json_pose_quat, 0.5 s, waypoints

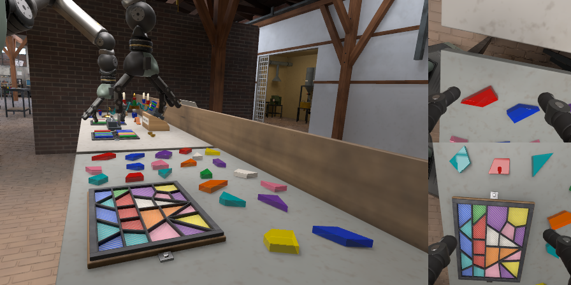R 482 129 238, 0 0 -100, 87 50 0, 99, tips 0 -59 145, 23 102 130, 0 58 147, -23 102 130. L 262 552 152, 1 0 -100, 88 47 1, 90, tips 0 54 145, 23 -98 133, 0 -53 147, -23 -98 133. Base. Camera 642 -643 298, 6 98 -19, 100 -5 5
{"right": {"position": [0.482, 0.129, 0.238], "rotation": [0.002, 0.500, 0.866, -0.001], "gripper": 0.099, "thumb": [0.000, -0.059, 0.145], "index": [0.023, 0.102, 0.130], "middle": [0.000, 0.058, 0.147], "ring": [-0.023, 0.102, 0.130]}, "left": {"position": [0.262, 0.552, 0.152], "rotation": [0.004, 0.512, 0.859, 0.003], "gripper": 0.090, "thumb": [0.000, 0.054, 0.145], "index": [0.023, -0.098, 0.133], "middle": [0.000, -0.053, 0.147], "ring": [-0.023, -0.098, 0.133]}, "base": [0.000, 0.000, 0.000]}

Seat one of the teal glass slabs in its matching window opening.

{"right": {"position": [0.476, 0.131, 0.204], "rotation": [-0.001, 0.460, 0.888, 0.000], "gripper": 0.098, "thumb": [0.000, -0.057, 0.145], "index": [0.023, 0.102, 0.129], "middle": [0.000, 0.057, 0.147], "ring": [-0.023, 0.102, 0.129]}, "left": {"position": [0.275, 0.554, 0.132], "rotation": [0.004, 0.500, 0.866, 0.002], "gripper": 0.088, "thumb": [0.000, 0.052, 0.145], "index": [0.023, -0.103, 0.129], "middle": [0.000, -0.052, 0.147], "ring": [-0.023, -0.103, 0.129]}}
